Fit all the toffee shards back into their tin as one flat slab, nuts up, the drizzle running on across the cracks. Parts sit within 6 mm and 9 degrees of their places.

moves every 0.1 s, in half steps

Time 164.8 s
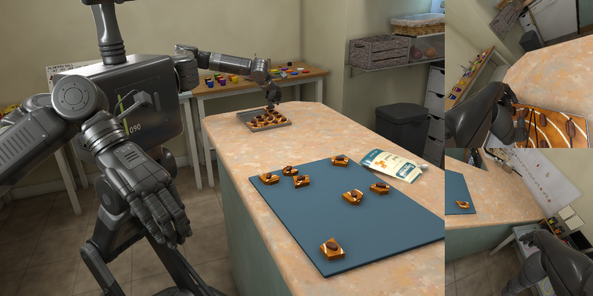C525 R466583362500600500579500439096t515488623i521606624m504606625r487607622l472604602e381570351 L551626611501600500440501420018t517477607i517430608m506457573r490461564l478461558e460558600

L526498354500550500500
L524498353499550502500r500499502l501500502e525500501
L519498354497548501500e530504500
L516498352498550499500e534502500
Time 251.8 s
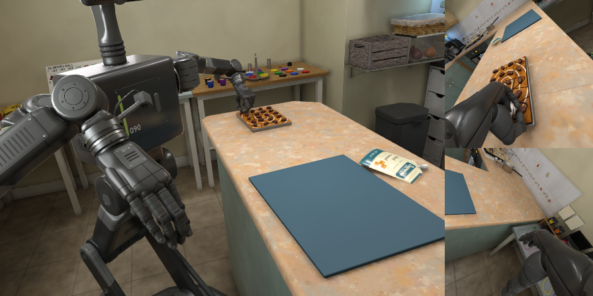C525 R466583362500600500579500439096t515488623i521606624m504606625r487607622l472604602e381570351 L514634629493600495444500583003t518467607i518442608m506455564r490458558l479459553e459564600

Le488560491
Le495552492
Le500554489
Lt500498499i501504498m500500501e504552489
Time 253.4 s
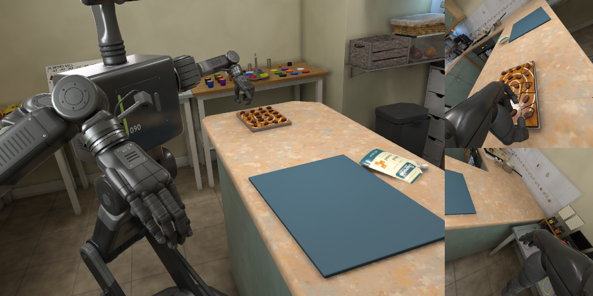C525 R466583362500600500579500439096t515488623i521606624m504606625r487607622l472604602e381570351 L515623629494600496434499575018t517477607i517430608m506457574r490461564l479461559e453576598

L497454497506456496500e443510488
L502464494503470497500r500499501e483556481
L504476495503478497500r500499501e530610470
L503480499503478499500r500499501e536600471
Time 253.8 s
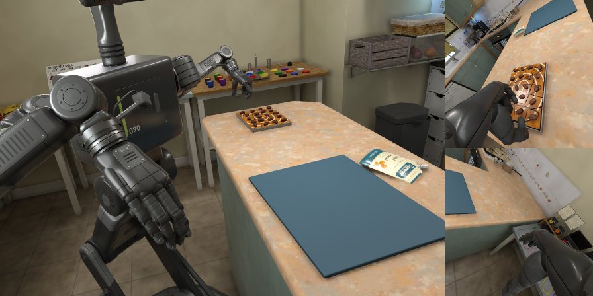C525 R466583362500600500579500439096t515488623i521606624m504606625r487607622l472604602e381570351 L515616629497600498420499560018t517477607i517430608m506457574r490460565l479461559e448585594

L500482500503478499500e520558480
L498480499503478499500e509530488
L499472496503474499500e514536484
L499466496503468497500e522542480
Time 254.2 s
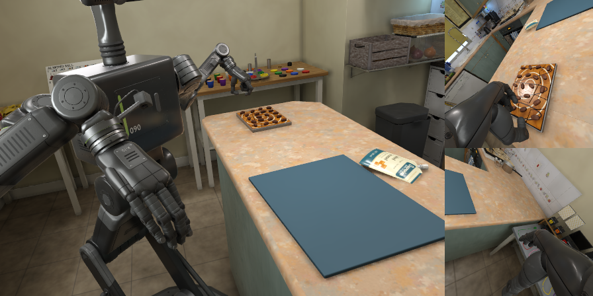C525 R466583362500600500579500439096t515488623i521606624m504606625r487607622l472604602e381570351 L514612629498600499411499545018t517477607i517430608m506457574r490460566l479461559e452595590

L499470496503472497500e521534484
L501478498503478499500e512522490
L501488498500488500500
hold
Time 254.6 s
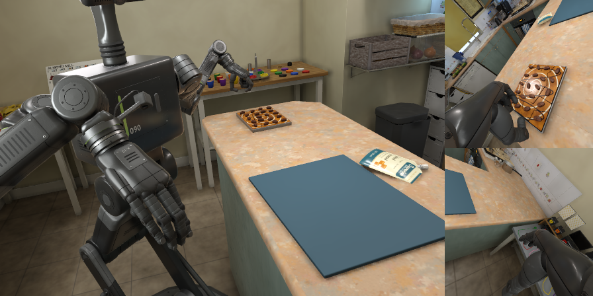C525 R466583362500600500579500439096t515488623i521606624m504606625r487607622l472604602e381570351 L514609629500600499406500533018t517477607i517430608m506457574r490460566l479461559e455600588

hold
hold
hold
hold
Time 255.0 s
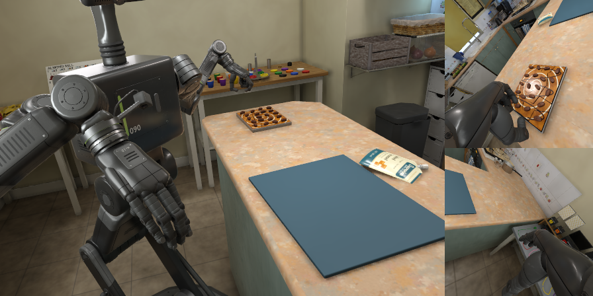C525 R466583362500600500579500439096t515488623i521606624m504606625r487607622l472604602e381570351 L514609629500600499406500533018t517477607i517430608m506457574r490460566l479461559e455600588

hold
hold
hold
hold
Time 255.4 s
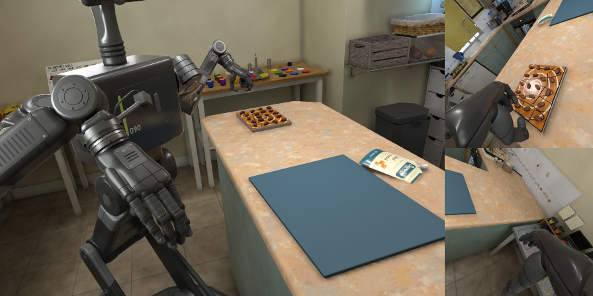C525 R466583362500600500579500439096t515488623i521606624m504606625r487607622l472604602e381570351 L514609629500600499406500533018t517477607i517430608m506457574r490460566l479461559e455600588

done
